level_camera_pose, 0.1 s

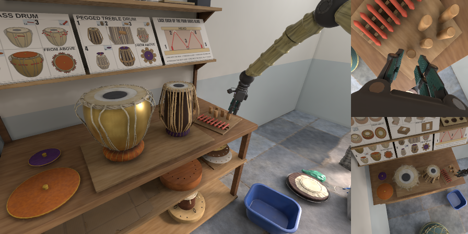R 389 498 1072, -20 98 5, 24 0 97, 38. Base. Camera 581, 0 46 89, 100 -1 0
R597625518480598505524500597038 B500500500

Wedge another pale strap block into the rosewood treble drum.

R597628518480598505524500597038
